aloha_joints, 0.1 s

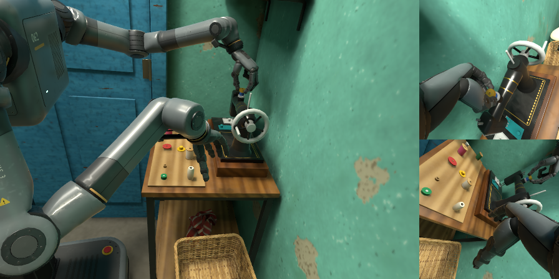R joints 8 29 -25 126 28 -75 -25, 519 -124 135, 31 -16 -94, 49 87 1, 96, tips 17 -13 122, 29 106 123, 6 107 125, -18 107 121. L joints 58 44 -37 84 69 -72 -2, 701 152 271, -1 1 -100, -76 65 1, 16, tips 19 -31 123, 25 -64 124, 6 -63 123, -13 -41 58. Torso joints 659. Base. Camera 332 -662 548, 27 82 -50, 96 -25 10
[1.010, 0.776, -0.641, 1.461, 1.204, -1.259, -0.033, 0.17, 0.019, -0.031, 0.123, 0.025, -0.064, 0.124, 0.006, -0.063, 0.123, -0.013, -0.041, 0.058, 0.141, 0.503, -0.437, 2.197, 0.497, -1.301, -0.432, 1.00, 0.017, -0.013, 0.122, 0.029, 0.106, 0.123, 0.006, 0.107, 0.125, -0.018, 0.107, 0.121, 0.659, 0.000, 0.000, 0.000]

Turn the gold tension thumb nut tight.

[1.122, 0.697, -0.601, 1.177, 1.501, -1.394, -0.655, 0.02, 0.017, -0.038, 0.121, 0.025, -0.060, 0.123, 0.006, -0.061, 0.122, -0.013, -0.042, 0.057, 0.142, 0.503, -0.437, 2.195, 0.498, -1.301, -0.432, 1.00, 0.017, -0.013, 0.122, 0.029, 0.106, 0.124, 0.006, 0.107, 0.125, -0.018, 0.107, 0.121, 0.659, 0.000, 0.000, 0.000]
